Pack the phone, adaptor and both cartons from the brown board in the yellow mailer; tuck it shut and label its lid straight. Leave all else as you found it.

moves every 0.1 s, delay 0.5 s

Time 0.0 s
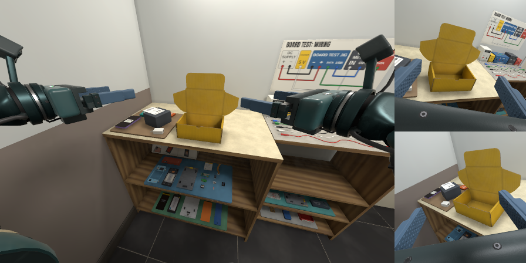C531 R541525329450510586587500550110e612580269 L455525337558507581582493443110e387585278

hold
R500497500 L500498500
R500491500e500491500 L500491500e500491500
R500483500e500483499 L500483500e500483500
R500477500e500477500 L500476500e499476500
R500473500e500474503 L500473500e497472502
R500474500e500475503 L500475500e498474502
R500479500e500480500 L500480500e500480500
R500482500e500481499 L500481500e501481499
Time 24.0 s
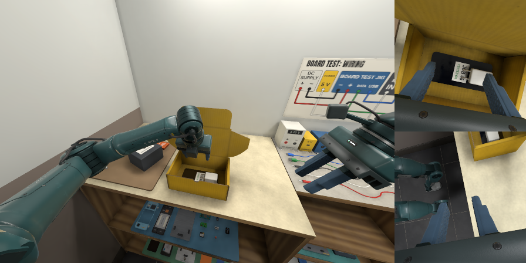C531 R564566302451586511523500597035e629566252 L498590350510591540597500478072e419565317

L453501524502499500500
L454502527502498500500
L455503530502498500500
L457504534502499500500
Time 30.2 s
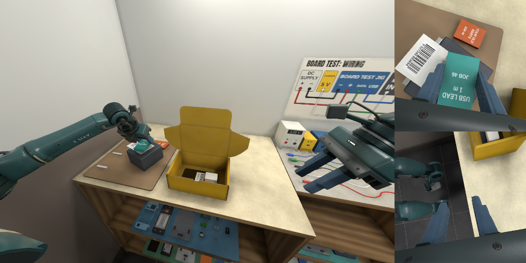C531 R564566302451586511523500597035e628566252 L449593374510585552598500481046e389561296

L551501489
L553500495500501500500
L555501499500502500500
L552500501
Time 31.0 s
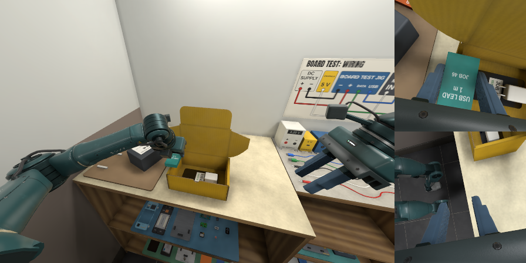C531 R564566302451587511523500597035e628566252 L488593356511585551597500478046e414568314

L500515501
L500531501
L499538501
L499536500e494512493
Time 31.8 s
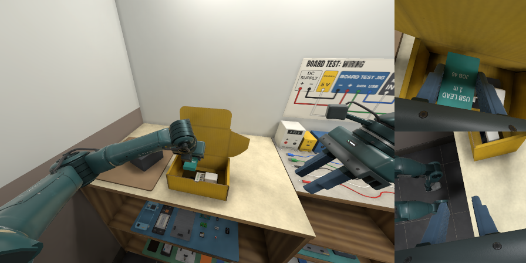C531 R564566302451586511523500597035e629566252 L500602356512585551597500477046e421574315

hold
L500501500500500500511
hold
hold
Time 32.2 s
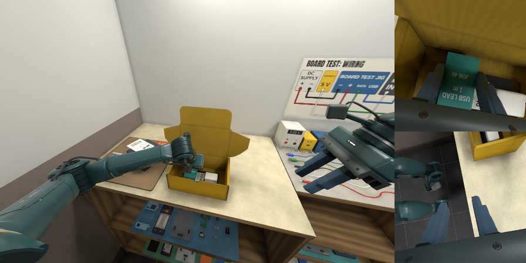C531 R564566302451586511523500597035e629566252 L499614356512585550597500476046e419577313

hold
hold
hold
L500478500
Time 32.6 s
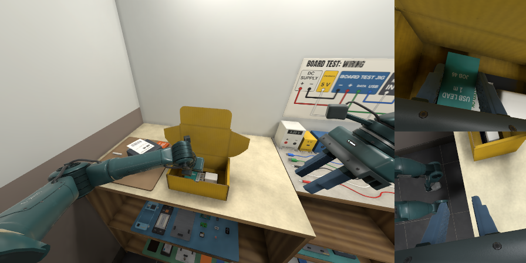C531 R564566302451586511523500597035e628566252 L499616356513585550597500476055e419578313

L500455499
L497447499
L491453500500499500518
L476464502500492500500
L461476503500485500500
L450484504500481500500
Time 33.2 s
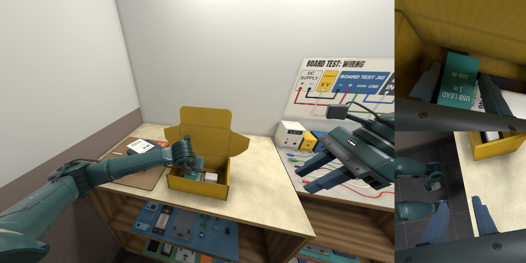C531 R564566302451586511523500597035e629566252 L499609356513585551597500476057e420574314

L445488504500480500500
L445491506499480500500
L447492509499480500500
L450493515500479500500
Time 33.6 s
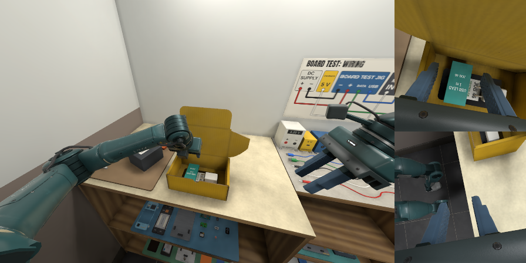C531 R563566302451586511523500597035e628566252 L492591357509585552599500483072e415567315

L452495521500478500500
L456497529500478500500
L460499535500478500500
L467501537500478501500
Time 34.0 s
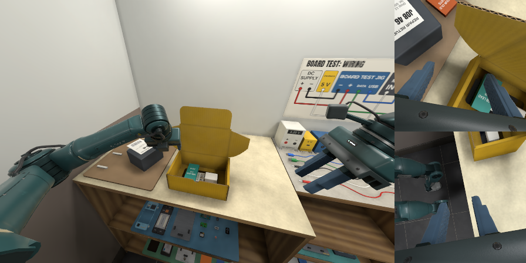C531 R564566302451586511523500597035e629566252 L469586359494585552599500513075e404564309

L476504537500477501500e518491515
L489508537500478500500e526488520
L502511537500479500500e536486524
L517516535500479500500e549491526
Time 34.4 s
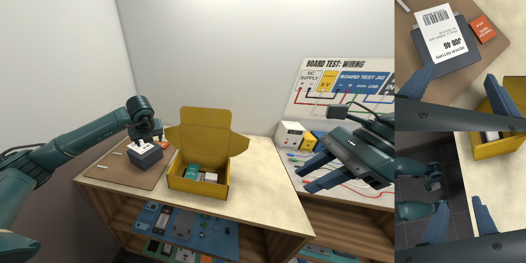C531 R564566302451586511523500597035e629566252 L449584370478586547590499543075e401562307

L527518533501480500500e559495525
L528517527501484500500e557496519
L524513521500487501500
L522512518500489501500
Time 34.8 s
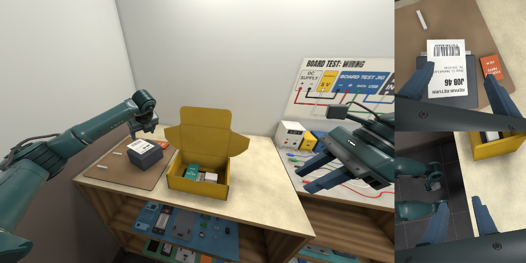C531 R564566302451587511523500597035e629566252 L441587386464586536571500570075e412558315

L519510514501492500500
L511505508501496500500
hold
hold
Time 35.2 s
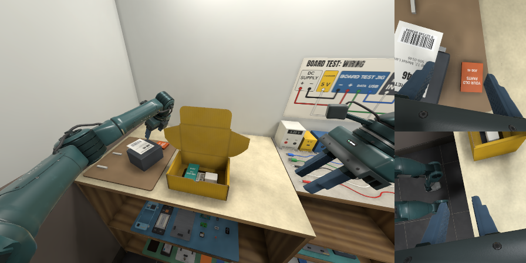C531 R563566302451587511523500597035e628566252 L450594398455586525549500587075e436555323

hold
hold
hold
L501500500
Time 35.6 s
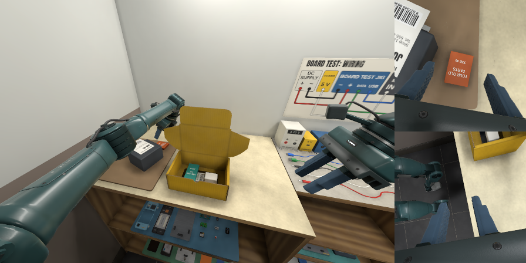C531 R564566302451587511523500597035e628566252 L456597403453586520539501592075e449553325

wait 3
L496513502
L492525504
L491531505
L493528505
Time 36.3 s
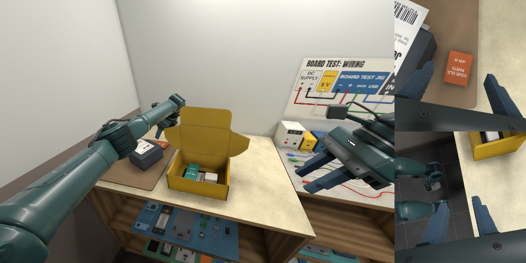C531 R564566302451586511523500597035e628566252 L456597403453586520540500592075e449553325

L495524503
L497520501
L499516501
L499516500
